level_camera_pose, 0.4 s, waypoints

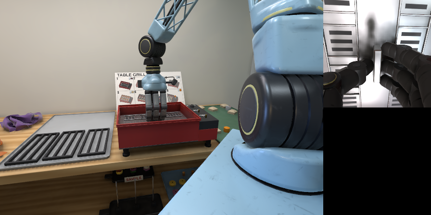R -29 249 692, 3 100 -8, 20 -8 -98, 9, tips 0 -17 176, 30 15 178, 0 15 179, -30 15 177. Base. Camera 372, 0 30 95, 100 0 0
R493562423503600492520492402009t500500500i500500500m500500500r500500500 B500500500

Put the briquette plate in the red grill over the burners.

R493562423503600492520492402021t500494500i500506500m500506500r500506500
